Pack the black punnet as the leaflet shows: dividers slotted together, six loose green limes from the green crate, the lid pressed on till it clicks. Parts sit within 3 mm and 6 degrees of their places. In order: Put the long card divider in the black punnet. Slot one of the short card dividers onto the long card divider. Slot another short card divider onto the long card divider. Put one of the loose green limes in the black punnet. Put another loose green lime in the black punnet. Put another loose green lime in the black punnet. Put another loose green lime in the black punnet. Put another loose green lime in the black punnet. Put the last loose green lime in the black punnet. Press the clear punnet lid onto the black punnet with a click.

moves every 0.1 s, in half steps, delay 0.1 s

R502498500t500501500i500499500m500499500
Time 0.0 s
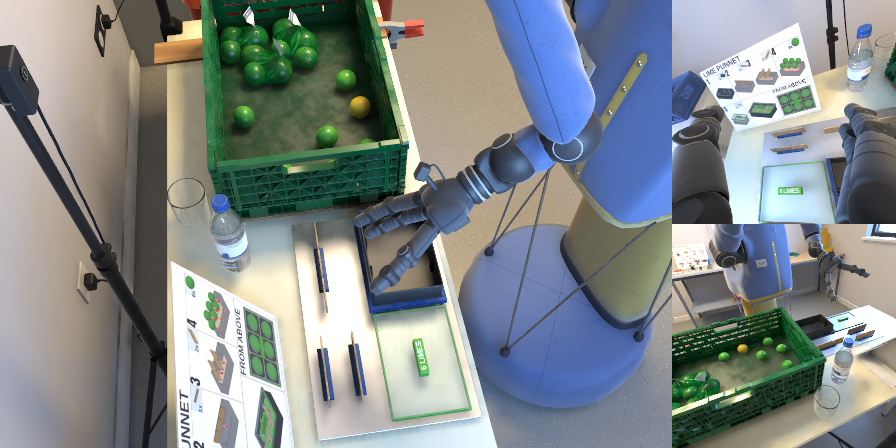C556 R509741403419550469493543590152t500408677i515590678m485590678e538608470

R499502506496502497500t500509500i500491500m500491500e501494506
R492510513493504491500t500512500i500488500m500488500e508482515
R484518524488510484500t500511500i500489500m500489500e487486534
R479526531483514477500t500509499i500490499m500490499e447504554
R476532535482516473500t500507500i500489500m500489500e422516571
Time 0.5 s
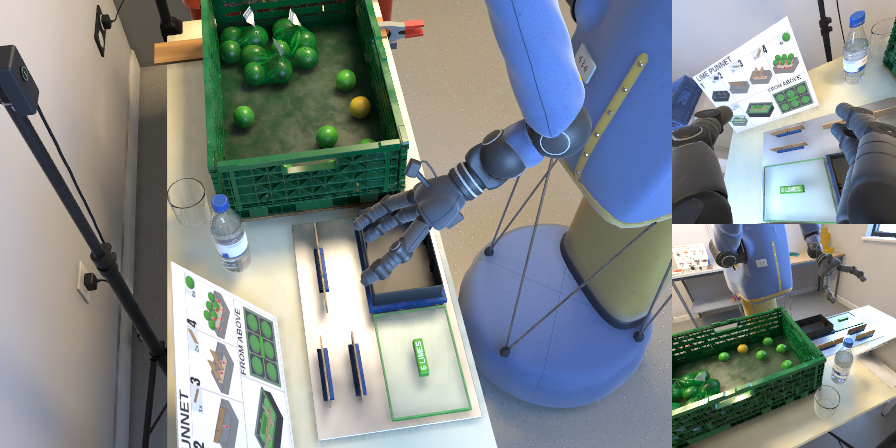C556 R506744406422554470501549587134t500421677i515577679m485577679e538605473

R475530532482516473500t500506500i500489500m500489500e419520576
R479526529482518473500t500506500i500489500m500489500e423522577
R484526526482518471500t500507500i500489500m500489500e412536583
R484524524482518473500t500507500i500489500m500489500e410546585
R482526526484520473500t500508500i500489500m500489500
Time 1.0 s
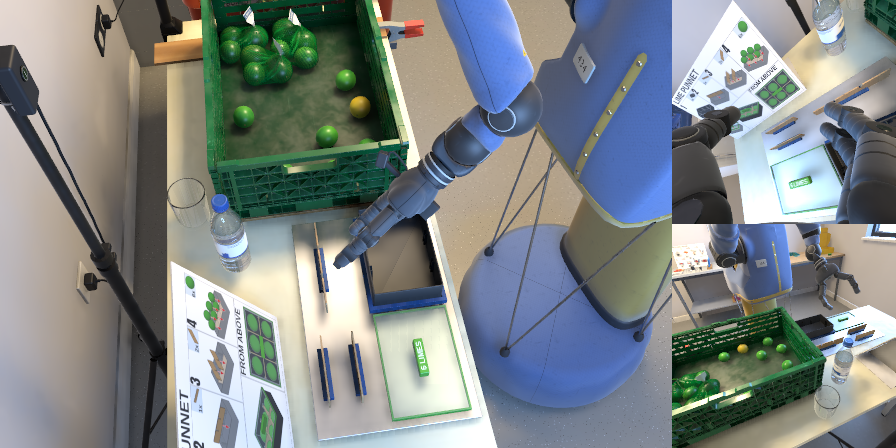C556 R500753414432568471528560575107t500431677i515561678m485561678e519611491

R482526524486522474500t500508500i500489500m500489500
R484524522484522473500t500509500i500489500m500488500
R484524524486522474500t500509500i500488500m500488500
R482524526486522472500t500509500i500488500m500488500
R482524526488524474500t500509500i500488500m500488500
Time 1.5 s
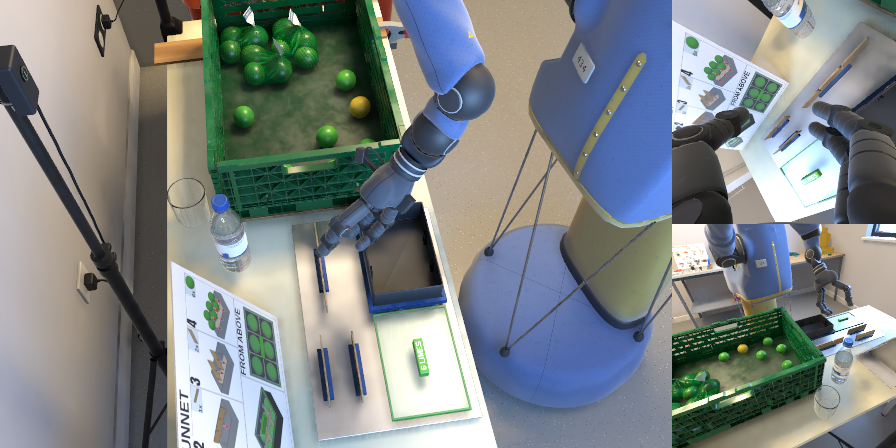C556 R496761421445579474557559558078t500443677i515545678m485544678e503621511

R482522524488524474500t500510500i500488500m500488500
R482522524490524474500t500511500i500494500m500494500e463538569
R480524527490526474500t500512500i500495500m500495500e467538568
R479524529492526474500t500512500i500497500
R477524529492526474500t500501500i500498500
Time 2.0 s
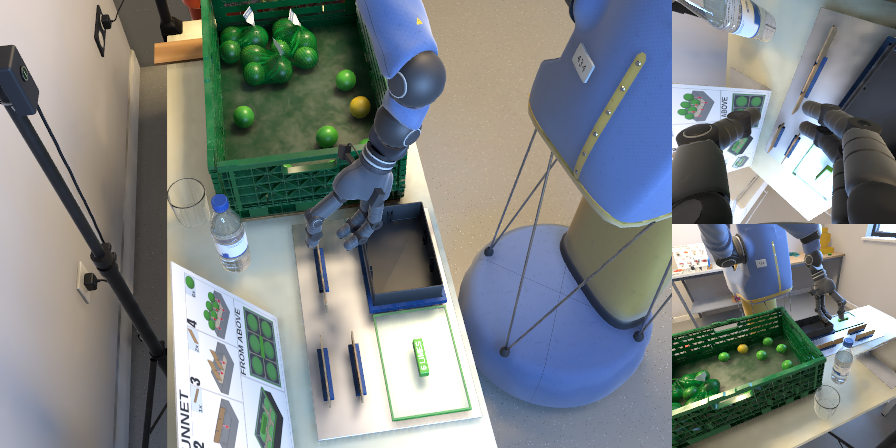C556 R490768428459588476581547536051t500459677i515532678m485532678e493630529

R477526531494526475500t500508498i500492498m500492498
R474528534494526477500t500505500i500499500m500499500
R477526531495522479500t500510498i500495499m500495499
R482520526496518485500t500515497i500492498m500492498e487528543
R489512517499510492500t500501500i500503500m500503500
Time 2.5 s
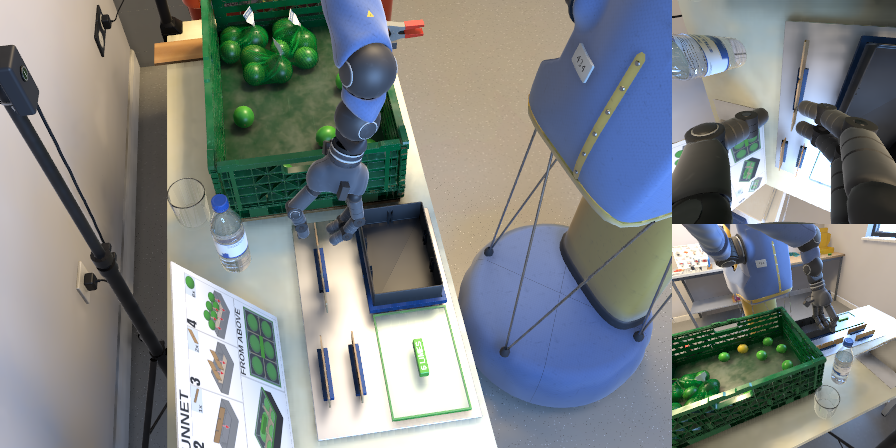C556 R483776437474594479595529512031t500472675i515526677m485526677e485642547

R499502506501504496500t500496501i500505501m500505501
R502498500
hold
hold
hold
hold
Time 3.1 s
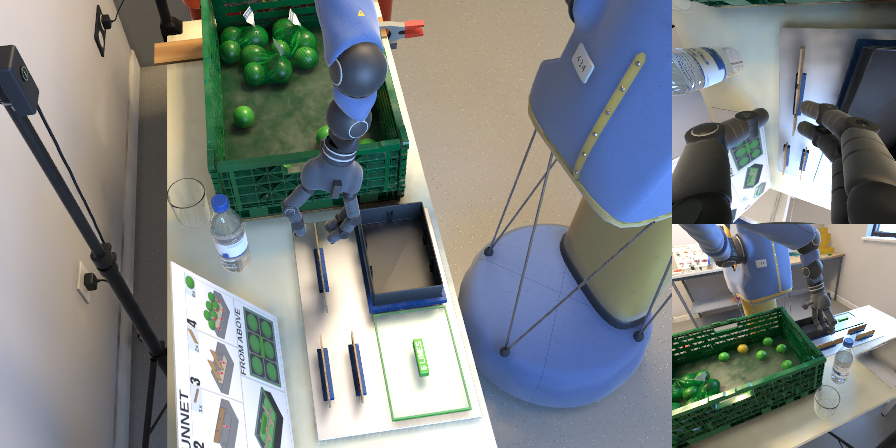C556 R483777438475595479596527510040t500468676i515530678m485530678e485642548

R504496499
hold
R504496499
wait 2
R501508496499498494500t500504500i500495500m500495500
R499518496498498486500
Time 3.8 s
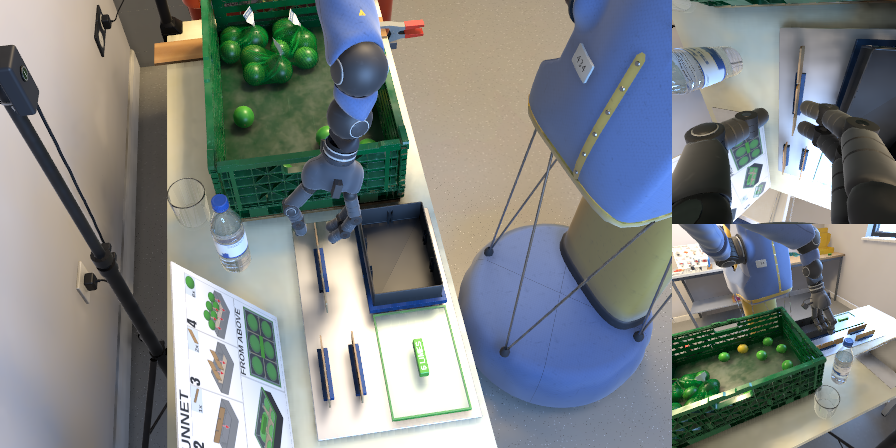C556 R483776438476595479596527511040t500468676i515530678m485530678e485642548

R497532495496496475500t500504500i500495500m500495500
R497540493495494467500t500504500i500495500m500495500
R497546493496494463500t500504500i500495500m500495500
R497546493495494465500t500504500i500495500m500495500e478564523
R499552494496494473500t500504501i500495500m500495500
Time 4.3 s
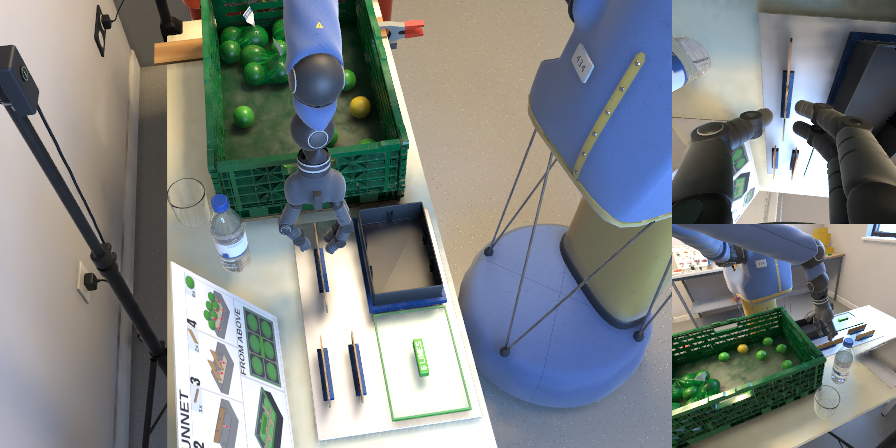C556 R483787437502597476599501514025t500475676i515523678m485522678e480655555

R499554494497496481500t500504501i500495500m500495500
R500550498498498490500t500504500i500495500m500495500
R502536500t500506500i500495500m500495500
R504518501t500506500i500495500m500495500
Rt500505500i500495500m500495500
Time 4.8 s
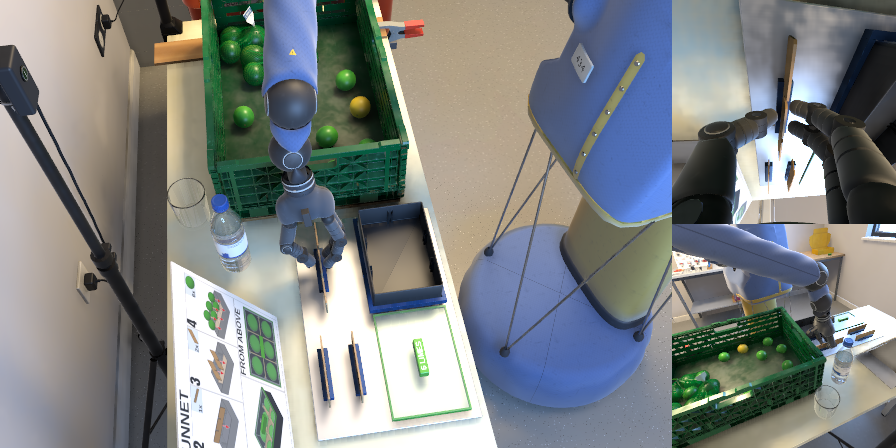C556 R483799436515595474598489517012t500481677i515516678m485516678e476668556

Rt500505500i500495500m500495500
Rt500506500i500495500m500495500
Ri500495500m500495500
Rt500501500i500499500m500499500
Rt500510495i500492496m500492496
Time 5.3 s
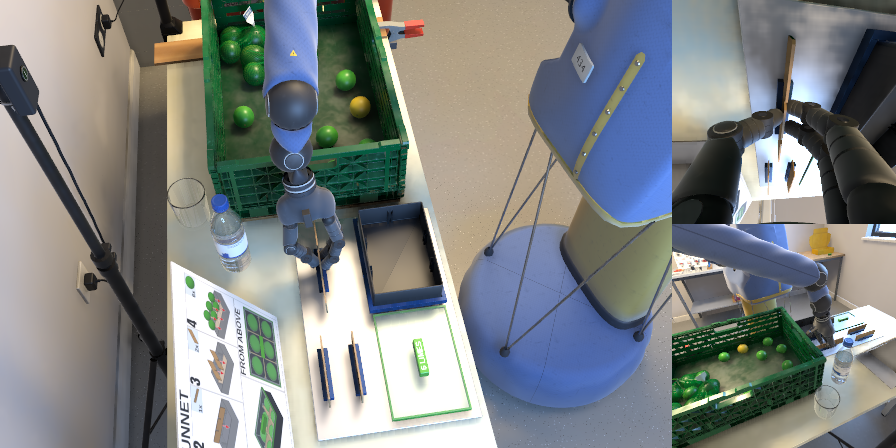C556 R483799436515595474598490517000t500487677i515510679m485510679e476668556

Rt500521489i500484492m500484492
R502496498t500529483i500478488m500478488
R502482498t500527484m500479489
R506466499i500478489m500478489
R528452502e509474509
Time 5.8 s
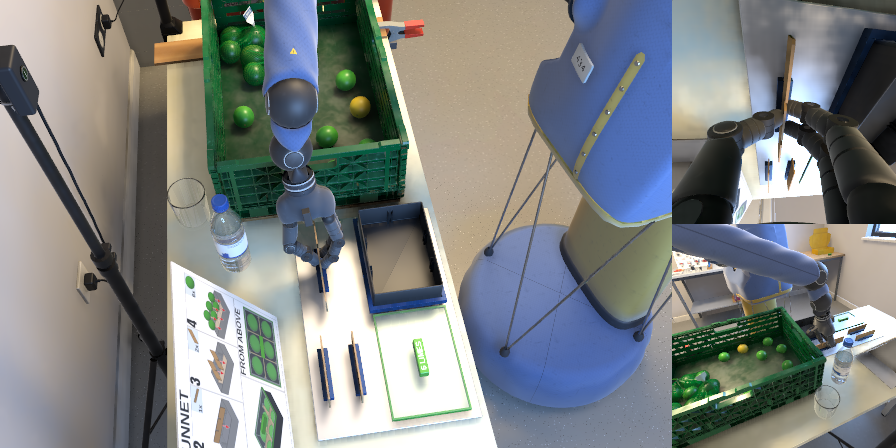C556 R483797436515595474598490517000t500489676i515509677m485508677e476668556

R554446506e512466514
R576442508e514466516
R588446510e512470516
R595460511e508478511
R599476511e505486505
